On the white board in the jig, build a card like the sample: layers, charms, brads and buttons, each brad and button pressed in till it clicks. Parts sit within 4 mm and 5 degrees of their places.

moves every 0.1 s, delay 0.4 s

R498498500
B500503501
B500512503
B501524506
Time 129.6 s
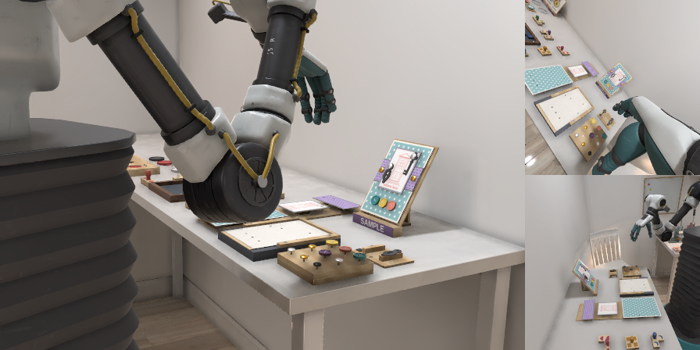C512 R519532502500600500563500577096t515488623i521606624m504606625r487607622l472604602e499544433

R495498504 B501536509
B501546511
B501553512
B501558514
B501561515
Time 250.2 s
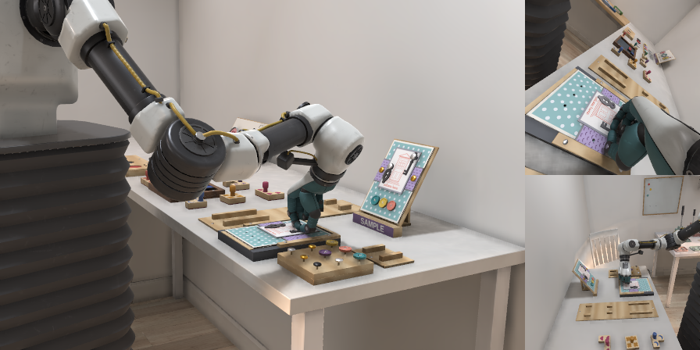C512 R527593542500600500455500589000t518537606i519553607m506543569r490541561l479540556e479544473

hold
hold
Rm500500501r500500501
hold
hold
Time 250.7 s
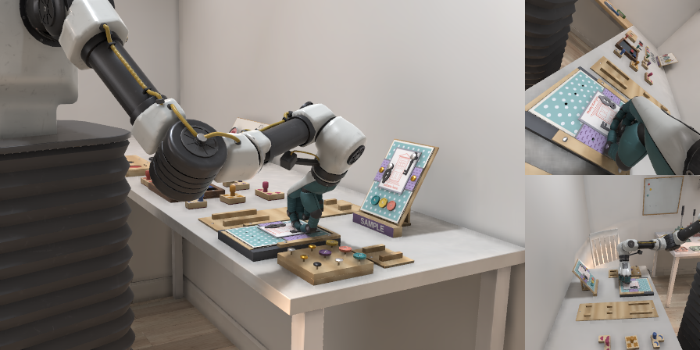C512 R527593543500600500451500587000t518537606i519553607m506543570r490541562l479540556e479544474

Rt500501500
Rt500500501i500499500m500500499r500500499
Rt500498500i500502500
Rt500495501i499505500
Rt500495500i499509500m500500502r500500501l500500501
Rt500497500i499509500r500500502l500500502
Ri499508501m500500502
Ri499503501m500500502r500500502l500500502
Ri500500501m500500502
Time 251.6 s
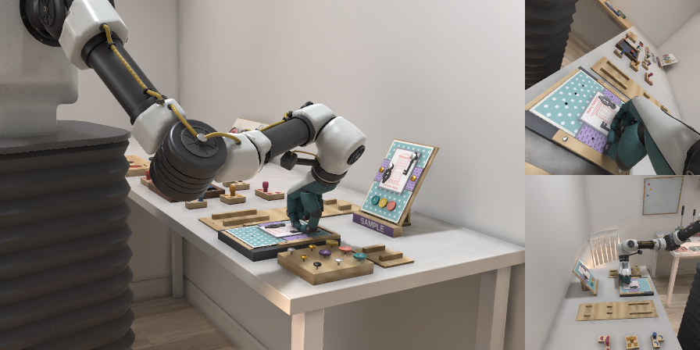C512 R527594543500600500451500587000t518534606i519556607m506543569r490541562l479540556e479544474

Rm500500502r500500502
R499497500m500500502r500499501
R499494500i500499500m500501502r500499501l501500501
R499490500r500499501
R499487501i500499500
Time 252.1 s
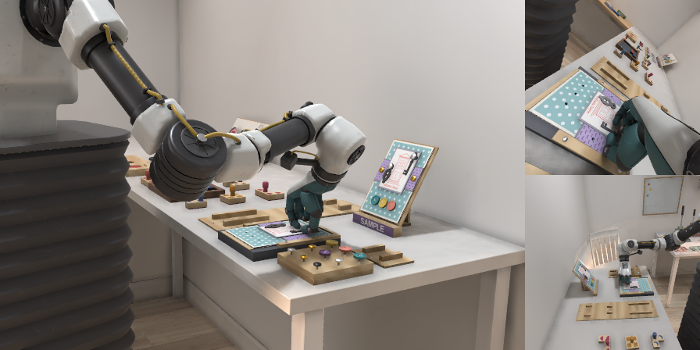C512 R527593543500600500451500587006t518532606i518563608m506543573r490541565l478539559e479544474

R499485501
R499483500
R499484500
R499488500
R499492501
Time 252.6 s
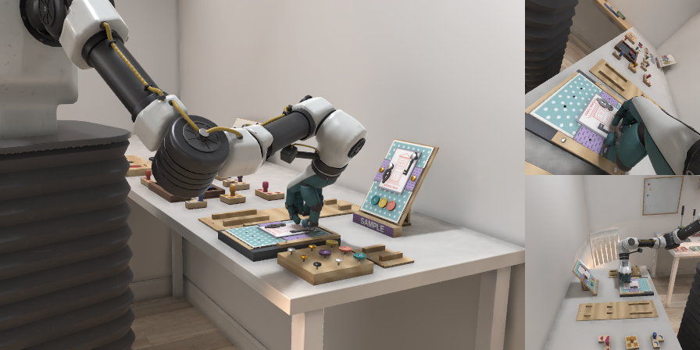C512 R527589543500600500451500587006t518532606i518562608m506544574r490540566l479539560e481542472

hold
hold
hold
hold
hold
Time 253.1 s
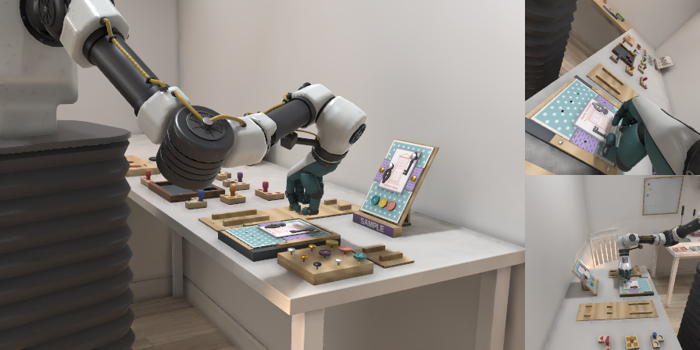C512 R527584543500600500451500587006t518532606i518562608m506544574r490540566l479539560e483539470

Rt500499502i500501502
Rt500492509i499509511m499501511
Rt500477517i498525517m499510532
Rt499465516i501536513m499539547
Rt500465507i506529505m500559537
Rt498478500i505514500m501546518
Rt498490498i505507499m501529503
Rt498496499m501511500
hold
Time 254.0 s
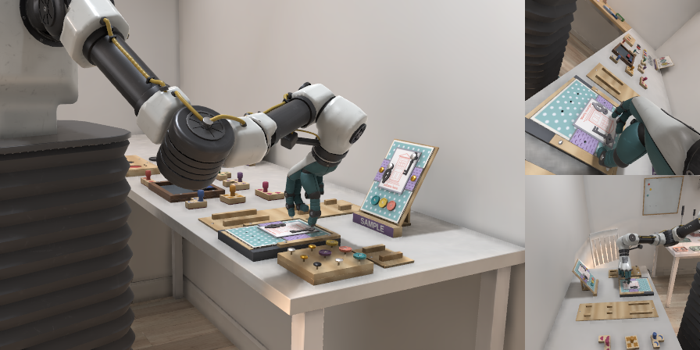C512 R527584543500600500451500587075t517498625i519598626m505577623r490540566l479539560e483539470

hold
B499500500
B493504499
B482510497
B469517495
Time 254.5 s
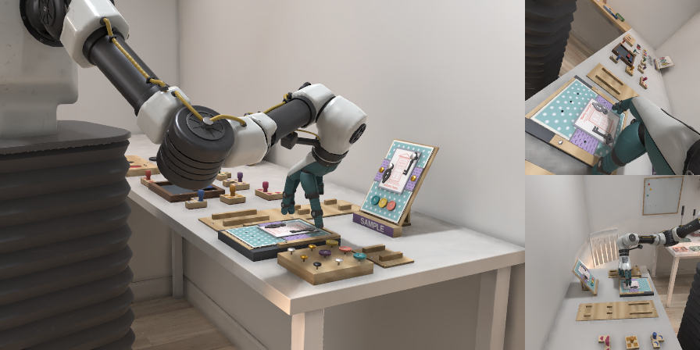C512 R527584543500600500451500587096t515488623i524605624m506606626r490540566l479539560e483539470

B459522493
B452526492
B448528491
B450527492
B454524493
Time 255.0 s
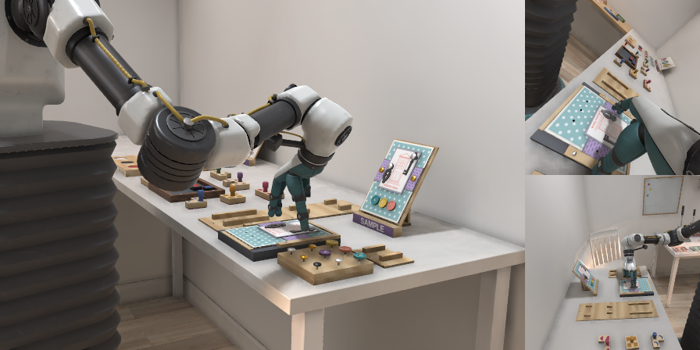C512 R514584537500600500452500588096t515488623i524605624m506606626r490540566l479539560e469538464

B462520494
B472515495
B485508497
hold
hold
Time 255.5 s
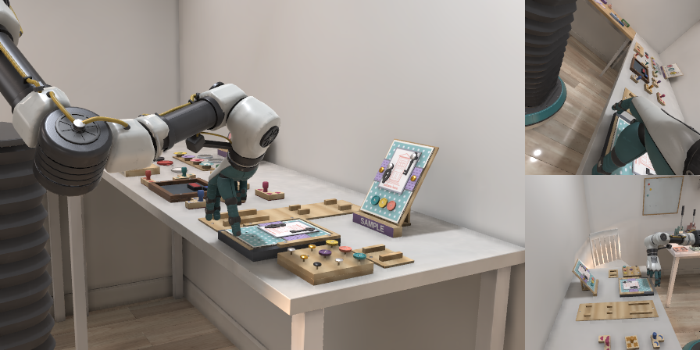C512 R485584525501600500455500589096t515488623i524605624m506606626r490540566l479539560e438539455

hold
hold
hold
hold
hold
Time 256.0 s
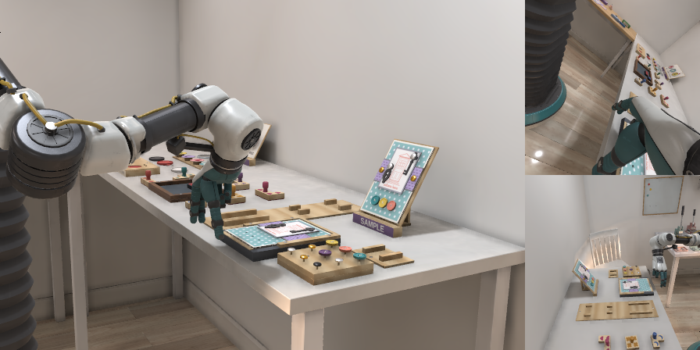C512 R482585524500600500456500590096t515488623i524605624m506606626r490540566l479539560e434539454

hold
hold
hold
hold
hold
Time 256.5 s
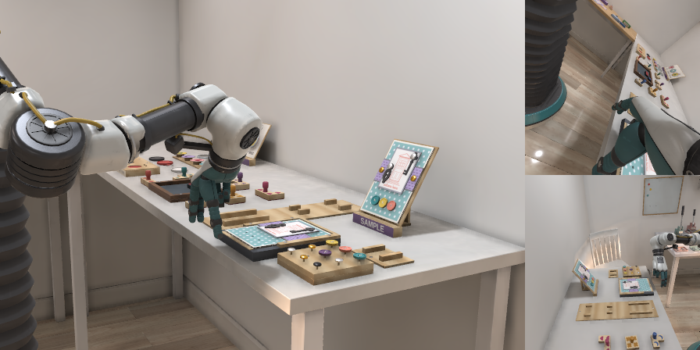C512 R481584524500600500455500590096t515488623i524605624m506606626r490540566l479539560e434539453

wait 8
Rt500503501i500498501m500499500
R502498500501503498500t500516502i500486501m500488500
R505497499502506497500t500511501i500489501
R509496497503510495500t500512500i500490500m500489500
R513495497504514493500t500509499i500491499m500489499
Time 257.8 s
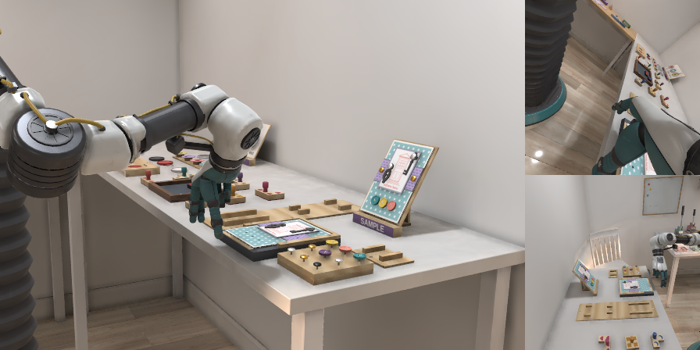C512 R481584524500600500455500590096t515488623i524605625m506606626r490540566l479539560e434539453

R515494497505516492500t500512500i500490500m500488500
R516494497506516491500t500514500i500489500m500488500
R517494496506516491500t500512500i500488500m500488500
R517495497506517491500t500510500i500488500m500488500
R517495497505517491500t500509500i500488500m500488500
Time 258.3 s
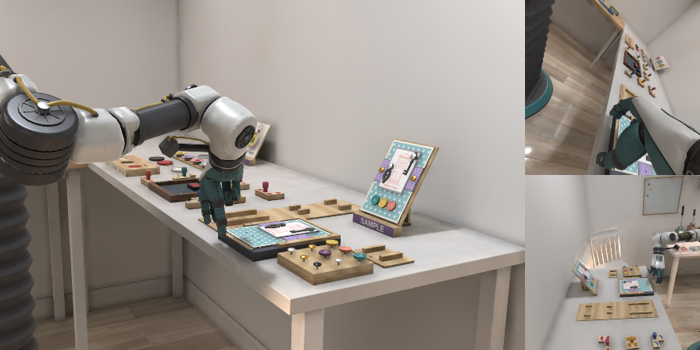C512 R488583523510599505474498597064t515508624i524586625m506587625r490540566l479539560e433530444

R517495498505517491500t500509500i500489500m500489500
R517495498505517492500t500508500i500494500m500495500
R517495498506517493500t500503500i500496500m500496500
R518496498505518495500t500499500m500499500
R520497497504518498500t500508498i499495499m500494499r500500499l500500499
